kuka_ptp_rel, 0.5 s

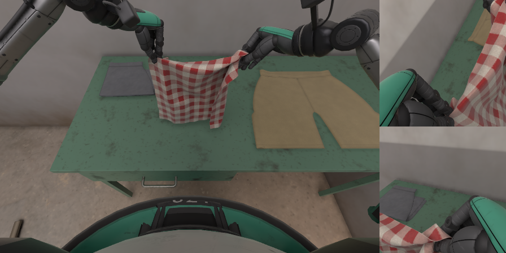R joints 25 52 -17 121 69 -62 46, 466 -133 1143, -2 64 -77, 99 9 5, 0, tips 14 43 125, 23 50 126, 2 48 126, -13 47 122, -28 49 109. L joints 56 45 -44 115 63 -74 16, 484 90 1149, 8 -7 -99, -77 63 -11, 0, tips 15 -37 126, 21 -50 126, 5 -51 126, -12 -47 122, -27 -49 109. Torso joints 379. Base. Head 0 56. Camera 79 0 1424, 54 0 -84, 0 -100 0

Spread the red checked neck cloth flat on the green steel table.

R: PTP_REL {A1 12.06, A2 -1.27, A3 -8.57, A4 0.38, A5 -12.57, A6 -10.61, A7 1.03}
L: PTP_REL {A1 0.03, A2 0.44, A3 0.01, A4 2.05, A5 -7.55, A6 -2.34, A7 10.77}
